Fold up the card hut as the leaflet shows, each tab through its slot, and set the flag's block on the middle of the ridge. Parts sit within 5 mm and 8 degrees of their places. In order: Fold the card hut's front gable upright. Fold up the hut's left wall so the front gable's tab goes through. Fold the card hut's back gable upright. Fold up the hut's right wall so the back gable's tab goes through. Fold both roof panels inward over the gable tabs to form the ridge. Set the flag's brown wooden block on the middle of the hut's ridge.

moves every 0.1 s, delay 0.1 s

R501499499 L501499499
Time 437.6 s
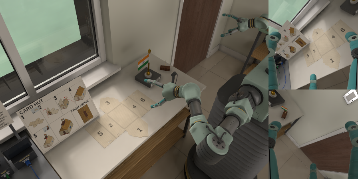C546 R657709595426546550543474587142t500418647i571541647m429541647e763712573 L529722457438555555574520564142t500582647i571459647m429459647e574692354

B500502499
B499507497
B497515494
B496522490
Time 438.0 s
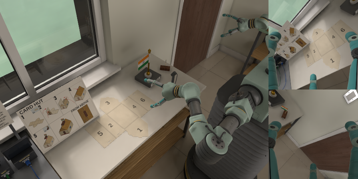C546 R657709595427546550543475587142t500418647i571541647m429541647e763712571 L528722457438555556575520563142t500582647i571459647m429459647e573692354

B495530487
B494537484
B493543481
B492549478
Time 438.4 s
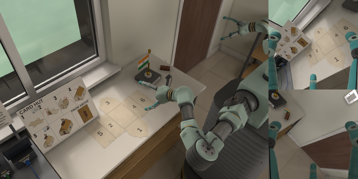C546 R654709584429546553546474585142t500418647i571541647m429541647e759712559 L520722451440555558577520560142t500582647i571459647m429459647e562692347

B492554476
B491558474
B491562472
B490566471
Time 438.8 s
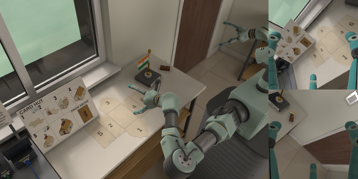C546 R649709566433546558553474581142t500418647i571541647m429541647e753712535 L505722444445555562581520554142t500582647i571459647m429459647e541692338

B490569470
B489570469
B490571469
B490571469
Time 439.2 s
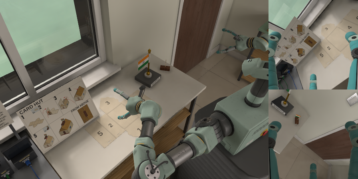C546 R641709545438546564560474576142t500418647i571541647m429541647e742712504 L487722436451555567586520547142t500582647i571459647m429459647e513692328

B490570469
B489568470
B490565471
B491562473
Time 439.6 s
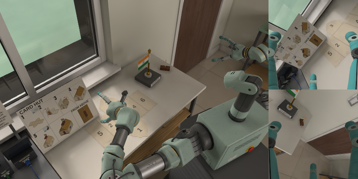C546 R630709524444546569566474570142t500418647i571541647m429541647e727712475 L467723430457555571590520539142t500582647i571459647m429459647e483692320

B491558474
B491553476
B492548479
B494542482
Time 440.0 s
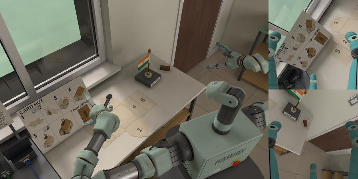C546 R620709508450546573571474565142t500418647i571541647m429541647e713712451 L450723426462555574593520532142t500582647i571459647m429459647e458692315

B495536484
B495529487
B496521491
B498514494
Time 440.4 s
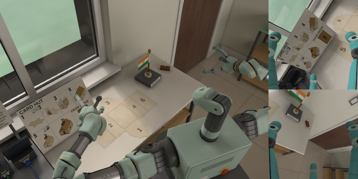C546 R613709499453546575574474562142t500418647i571541647m429541647e703712436 L440723425466555576594520528142t500582647i571459647m429459647e441692313

hold
hold
hold
hold
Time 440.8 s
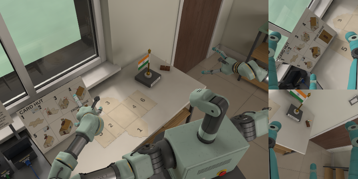C546 R613709498454546576575474561142t500418647i571541647m429541647e701711433 L439722425466555576594520527142t500582647i571459647m429459647e438692313

hold
hold
R484521495489496504500t500507500i494497500m506497500 L492513511505489483500
R469545493478491508500t500512500i490494500m510494500 L487527526509477466500
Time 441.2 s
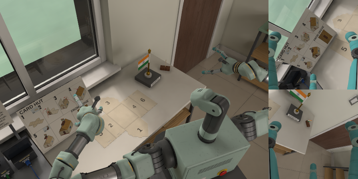C546 R613709498453546576575474562142t500418647i571541647m429541647e701712433 L439722425466555576594519528142t500582647i571459647m429459647e438692313

R457563489469488511500t500511500i490494500m510494500 L487540540511469454500
R454565486467487512500t500509499i491495499m509495499 L493544547509468453500
R455561478466487513500t500506500i491495500m509495500 L502543550507468456500
R457557471466488514500t500505500i490494500m510495500 L511540552505469459500
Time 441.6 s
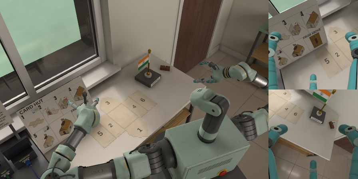C546 R597731493437562548566509575117t500433647i558533647m443533647e695721441 L435737439471563572574467558142t500582647i571459647m429459647e430707328

R459552466466489514500t500505500i490494500m510494500 L520536553502469463500
R460549463466489514500t500507500i490494500m510494500 L526533554500469467500
R462544461466489514500t500508500i490494500m510494500 L532529555499469471500e514537588
R463539459466490515500t500508500i490494500m510494500 L537525555499469475500e517517584
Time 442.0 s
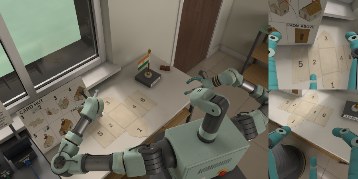C546 R582750480422562511550550570094t500440647i546526647m454527647e688736445 L442751458477574563526442577142t500582647i571459647m429459647e428729356

R465533457466491516500t500508500i490494500m510494500 L540518553499468480500e517491580
R466528456466491516500t500509500i495497500m509495500 L541512550500467484500e518472576
R469523456465492516500t500509500i495497500m504497500 L540504546501466488500e522457574
R471518456465493517500t500511500i496498500m503498500 L539499543503466491500e529452572
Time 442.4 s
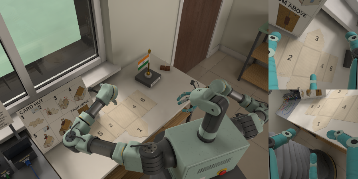C546 R569762464413544478530584546071t500451647i536521647m465520647e680754444 L455758477473581553479442579142t500582647i571459647m429459647e434729385

R474514458465494517500t500502500i496498499m504498499 L537491540507465496500e536447569
R477510462468495517500t500510498i485491496m516491496e481531483 L533490536509467499500e541451562
R484505474478496512500t500503500i499499500m502499500e478534478 L520508527508477501500e533474543
R493502487489498506500t500512498i490494497m509495497 L506534518e521502525
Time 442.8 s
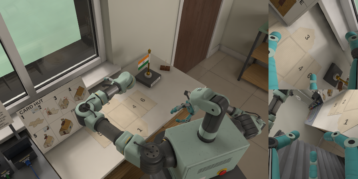C546 R560766450409512460509599508051t500460646i527515645m474515645e672770436 L468756491457579545447438558142t500582647i571459647m429459647e446711409

Rt500501501i507504502m492504502 L495553512e510524510
L489558511e506528505
L484553516e509521508
L479548520e510514509
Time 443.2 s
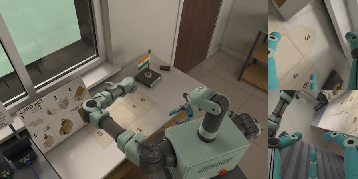C546 R559766448409507458506600503056t500463647i531518647m469517647e668775432 L466773497454577544444437554142t500582647i571459647m429459647e451714415

Ri501501500m499501500 L476539524e513509512
L476534524e515509513
L480533519e515512512
L486532512e513517509
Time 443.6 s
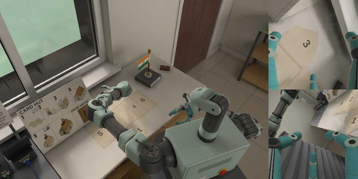C546 R559766448409507458506600503059t500463647i533519647m468519647e668775432 L458788506454577544445437554142t500582647i571459647m429459647e455718419

L493523505
hold
hold
hold
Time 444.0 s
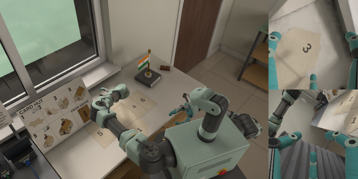C546 R559766448409507458506600503059t500463647i533519647m468519647e668776432 L455796508454577544445437554142t500582647i571459647m429459647e458723421

hold
hold
R499498499 L500498498
R499498498 L500497498
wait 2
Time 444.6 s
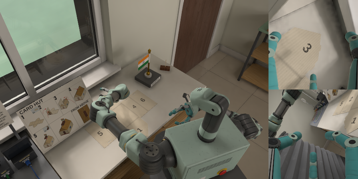C546 R559766448409507458506600503059t500463647i533519647m468519647e668776432 L455796508455577544445437554142t500582647i571459647m429459647e458722421

hold
L500507498
L500515497
L501518496
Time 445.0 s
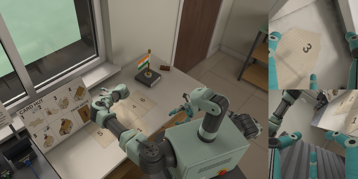C546 R558766448409507458506600503059t500463647i533519647m468519647e668776432 L455797508454577544445437554142t500582647i571459647m429459647e458723421

L503512496e505505503
L512506493500500499500e505496505
L522502490499500498500e506492507
L530500485497501497500
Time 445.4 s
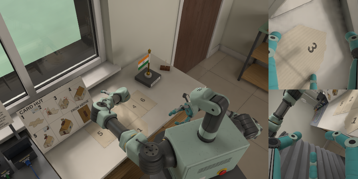C546 R558766448409507458506600503059t500463647i533519647m468519647e668776432 L457802506455578544444437554142t500582647i571460647m429459647e459725422

L532500483496501496500
L532500482496501496500
L531500482496501496500i499499500
L527500484497501496500i499498500m500499500
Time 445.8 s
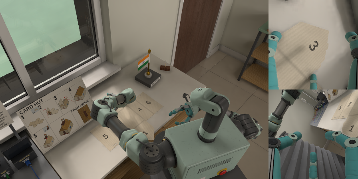C546 R558766448409507458506600503059t500463647i533519647m468519647e668776432 L469802501459581541442442557142t500582647i571460647m429460647e460722423

L520500488497501497500
L512500493
hold
L501499498
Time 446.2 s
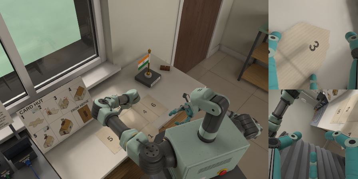C546 R559766448409507458506600503059t500463647i533519647m468519647e668776432 L476803497462584539441446560142t500582647i571459647m429459647e460721423

hold
hold
R499505498 L500495499t500496500i496501500m504502500
R499511498 L499489498501499499500t500495500i496502500m505502500
R498516497 L497478494504497496500t500495500i496502500m504502500
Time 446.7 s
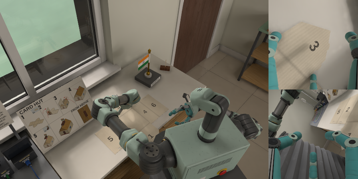C546 R558766448409507458506600503059t500463647i533519647m468519647e668776432 L476802497462584539441446560142t500581647i570459647m430460647e460721423

R498517497 L495469488507493490500t500496500i497502500m503502500
R498517497 L493467476512487482500t500497500i497502500m503502500
R498517497 L492470464516482474500t500497500i497502500m503502500
R497516497 L491474456517479469500t500497500i497502500m503502500
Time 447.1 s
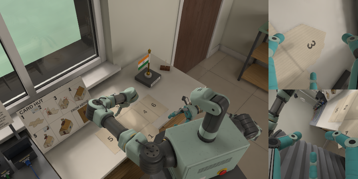C546 R558773447409507458506600503059t500463647i533519647m468519647e667778430 L475794493468585542431448551133t500575647i565462647m435463647e453717417

R497516497 L491475454517478466500t500497500i497502500m503502500e454511429
R497515497 L491475454515478464500t500497500i497502500m503502500
R497515497 L492475455513478463500i497502500m503502500
R496515497 L493477455510479463500t500497500i497502500m503502500
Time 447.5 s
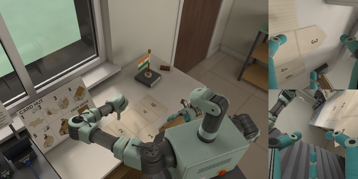C546 R557779447409507458506600503059t500463647i533519647m468519647e666779428 L472785478489583554406474520125t500571647i561465647m439465647e436720392

R495515497500501500500 L494479455508480462500t500497500i497502500m503502500
R495516498 L498487454505481462500t500497500i497502500m503502500
R495516497 L501494453503482461500t500497500i497502500m503501500
R495516498 L505501451501483460500t500497500i497502500m503502500
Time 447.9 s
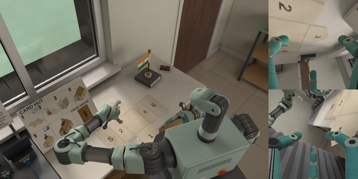C546 R555785446409506459506600503059t500463647i533519647m468519647e664781427 L471778462511577563402519494117t500567647i557467647m443467647e428724365

R494515498 L507504451500484460500t500497500i497502500m503502500
R495514498 L507504456498487463500t500497500i496502500m503502500
R495512498 L507503462497489468500t500497500m503502500
R497510498 L505503467496491471500t500497500i496502500m504502500
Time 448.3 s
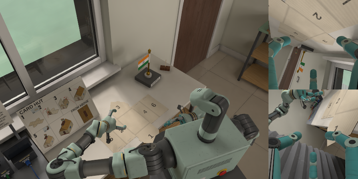C546 R553790445409507459506600503059t500463647i533519647m468519647e661783426 L473779445533566568425562476109t500563647i554469647m446469647e428722343

R498506499 L505503471496493476500t500497500i496502500
L504502476497494479500t500497500m504502500
L505501479496495482500t500497500i496502500m504502500
R501499499 L505502480496496483500t500497500i496502500
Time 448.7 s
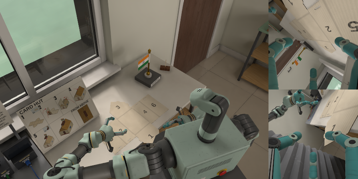C546 R552794445409507459506600503059t500463647i533519647m468519647e660784425 L475780435545557569451580466100t500560647i549472647m450471647e429718333

L504501481496496484500t500497500i496502500m504502500
L503500487498497489500t500496500i496502500m504502500
Li496502500m504502500
L502498499500500498500t500497500i496502500m504502500
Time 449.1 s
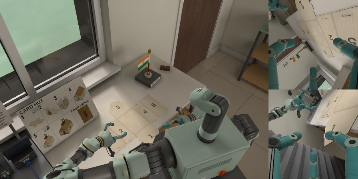C546 R552794445409507459506600503059t500463647i533519647m468519647e660784425 L476781428552551569468586460091t500556647i545474647m454474647e430715329

Lt500497500i496503500m504502500
Lt500496500i496503500m504502500
Lt500496500i496503500m504503500
Lt500496500i496502500m504503500
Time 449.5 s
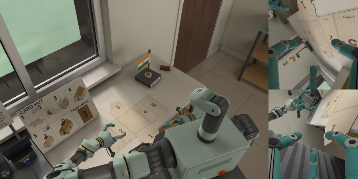C546 R552794445409507459506600503059t500463647i533519647m468519647e660784425 L476780428553550569470587460082t500552647i541477647m459476647e430715329

R502499500 Lt500495500i495502500m504503500
L502499499t500495500i495503500m505502500
Lt500495500i495503500m505502500
Lt500495500i495503500m505503500
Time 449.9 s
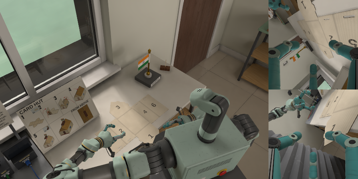C546 R552794445409507459506600503059t500463647i533519647m468519647e660784425 L476780428553550569470587460070t500546647i536479647m463479647e430715329

Lt500495500i495503500m505503500
Lt500495500i495503500m505503500
Lt500494500i495503500m505503500
Lt500494500i495503500m505503500
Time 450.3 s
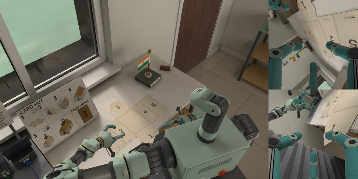C546 R552794445409507459506600503059t500463647i533519647m468519647e660784425 L476781428553550569470587460057t500540647i530483647m469482647e430715329

Lt500494500i495503500m505503500
L501498499t500494500i495503500m505503500
Lt500494500i495503500m505503500
Lt500494500i495503500m505503500
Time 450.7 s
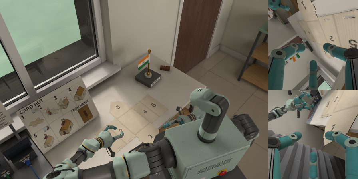C546 R552794445409507459506600503059t500463647i533519647m468519647e660784425 L476781428553550569470587460043t500532647i524486647m475486647e430715329

Lt500494500i495503500m505503500
Lt500494500i495503500m505503500
Lt500494500i495503500m505503500
Lt500494500i495503500m505503500
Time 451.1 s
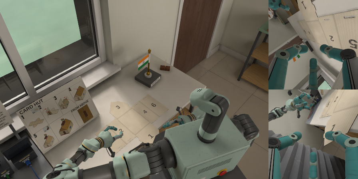C546 R552794445409507459506600503059t500463647i533519647m468519647e660784425 L476780428553550569470587460030t500525647i518489647m481489647e430715329

Lt500494500i495503500m505503500
Lt500494500i495503500m506503500
Lt500494499i494503499m506503499
Lt500494499i494503499m506503499
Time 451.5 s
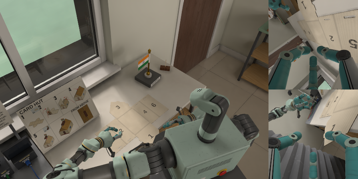C546 R552794445409507459506600503059t500463647i533519647m468519647e660784425 L476780428553550569470587460016t500517647i513493647m487492647e430715329

Lt500495500i495503500m505503500
Lt500496500i496503500m504503500
Lt500496500i496503500m504503500
R501508500t500505500i495497500m505497500 Lt500495500m504502499
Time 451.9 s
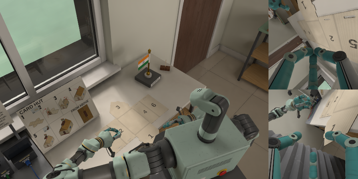C546 R552794445409507459506600503059t500463647i533519647m468519647e660784425 L476780428553550569470587460003t500511647i507496647m492496647e430715329

R499526500 Lt500495500m504502499
R495540499t500506500i495497500m505497500 Lt500498499i497501498
R490545497t500506500i495497500m505497500 Lt500496497i492504496m508504496
R483537494t500506500i495497500m505497500
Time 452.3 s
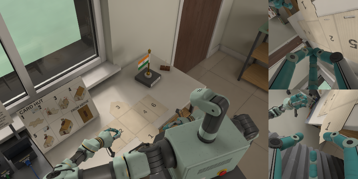C546 R551801445409507459506600503049t500468647i528516647m472516647e658786424 L476780428553550569470587460000t500508647i507496648m493496648e430715329

R475524488t500506500i495497500m505497500
R470511483t500506500i495497500m505497500
R470503480t500505500i495497500m505497500
R477499483t500505500i495497500m505497500
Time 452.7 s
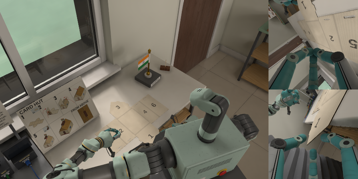C546 R543812442409506459506600503035t500476647i523513647m478513647e649790422 L476780428553550569470587460000t500508646i506497648m494497648e430715329

R487496489500500499500t500505500i495497500m505497500 Li494504496m507504496
R496496496t500505500i495497500m505497500
Rt500505500i495497500m505497500
R501497500t500505500i495497500m505497500 Lm506503496
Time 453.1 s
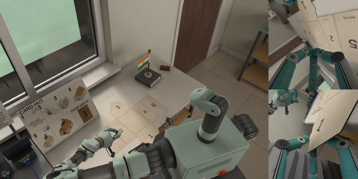C546 R537811437409507459507600503022t500482647i517510647m483509647e646792421 L476780428553550569470587460000t500509647i506497648m494497648e430715329

R501497500499500499500t500505500i495497500m505497500
Rt500505500i495497500m506497500 L503503499499500501500
Rt500505500i495497500m506497500 L505509498497500503500
R501498499t500506499i494497499m506497499 L508515497495499504500
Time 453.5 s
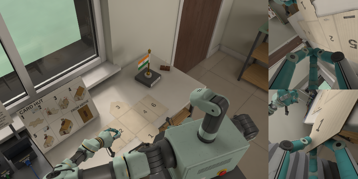C546 R537811437409508459508600502009t500488647i511507647m489506647e646792421 L476781428553550569470587460000t500509647i506497647m494497647e430715329

Rt500501499i494497499 L508518497493499505500
R501497499499500499500t500505497i493496496m507495496 L509519497493499505500i495503497
Rt500515492i483489488m518488487 L508518497493499505500
R501496500498500498500t500524485i474483477m528483476 L508518497493499505500
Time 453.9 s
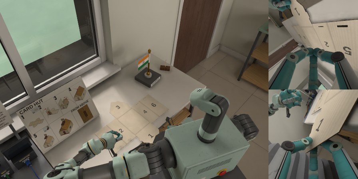C546 R537810437409508459508600501002t500490647i507505647m493505647e646792422 L479787427549558565466582454000t500508646i506497647m494497647e429718332

R501496500498500498500t500526482i472482473m530482472 L508518497493499506500
R502494499497500497500t500525483i471482473 L508519497493499506500
R503492497494500495500 L508519497493499506500m505503497
R505489495492500492500 L508519497493499505500
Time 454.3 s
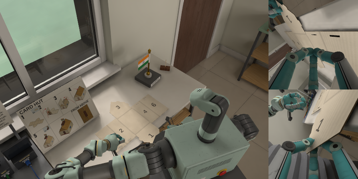C546 R537810437410509458510599499000t500492646i505504646m495504646e647791422 L481794426546565561462576448000t500508646i506497647m494497647e429721335

R507486492490500490500e511495503 L509519497493499505500e502521508
R509483491487500487500e512493505 L507517498495499505500e504523504
R509479491484500485500e512491510 L505516498497499503500e504521501
R505475495481500482500e508488519 L502513499e503515501
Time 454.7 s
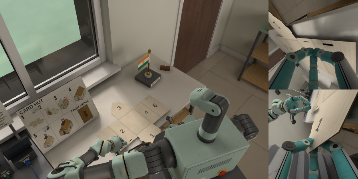C546 R539805435411515457522597487000t500492646i505504646m495505646e651789423 L484802425540573555458568440000t500508646i506497647m493497647e430728338

R501472499478500479500e501487527 L501511499e502511501
R495469505476500477500 L501507500e501507500
R491469510475500476500 L500504500e502507500
R486470515475500475500
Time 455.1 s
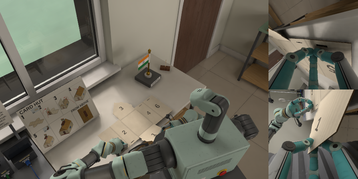C546 R539797434416525452544582464000t500493646i506504646m495505646e652785431 L484806425539574555457567440000t500508646i506497647m493497647e430732338

R483471518474500475500 Lt500497499
R480474521474500474500 L501500499m505504497
R478477523473500474500
R477480524474500475500 Lt500489493i484510488m516510488
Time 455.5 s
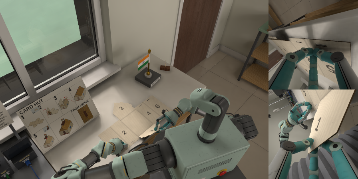C546 R534787440425533443565550443000t500493646i505504646m495505646e642779446 L484807425539574555457567440000t500508646i506497647m493497647e431733337

R477484524475500475500 Lt500480487i474516477m526516477
R477488523476500477500 L503494496t500478485i472517474m529517474
R478492523478500478500 L505486491t500485490i479512483m521513483e500494491
R483494518483500483500 L507482484502500499500t500492494i487507490m513508490e501490484
